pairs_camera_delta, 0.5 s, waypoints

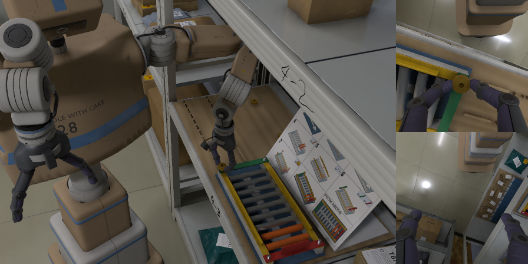R -262 118 786, -1 77 64, 79 -39 48, 126, tips 0 -74 146, 0 74 147. L 80 109 1397, 0 77 64, -64 -49 59, 23, tips 0 19 146, 0 -20 146. Base. Camera 1046, 0 -77 -64

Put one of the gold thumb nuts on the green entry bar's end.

R: position x=+0 y=+0 z=+0 rotation rx=+0.0 ry=+0.1 rz=-0.1 | L: position x=+0 y=+2 z=+2 rotation rx=-0.1 ry=+9.2 rz=+7.7 grip=-15 thumb thumb_x=+0 thumb_y=-11 thumb_z=-4 index index_x=+0 index_y=+16 index_z=-6 | base forward=+0 left=+0 turn_left=+0.0
